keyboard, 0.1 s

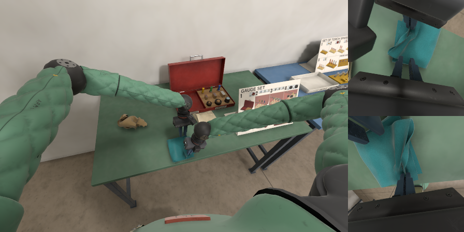R 87 769 388, -24 97 -4, 96 25 16, 3. L 51 728 485, 0 95 -31, -94 -11 -33, 17. Base. Head -14 49. Camera 794, 0 76 65, 100 0 0

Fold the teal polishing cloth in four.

R> x2 L> a5 r1 s3 q3 l1
